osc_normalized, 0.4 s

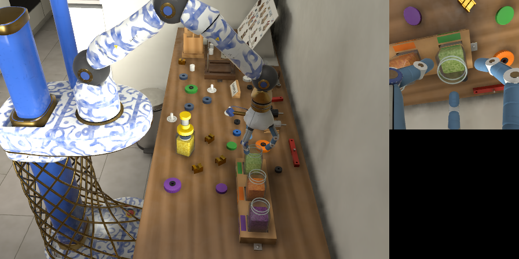R 582 -81 139, 0 1 -100, 66 75 1, 68, tips 0 -42 147, 37 21 147, -35 20 146. Base. Camera 415 -1000 943, -3 77 -63, 100 4 1

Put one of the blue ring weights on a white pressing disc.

[-0.180, 0.489, 0.015, 0.000, 0.000, 0.000, -0.02, 0.000, 0.000, 0.000, -0.007, -0.004, 0.003, 0.000, 0.000, 0.000, 0.000, 0.000, 0.000]
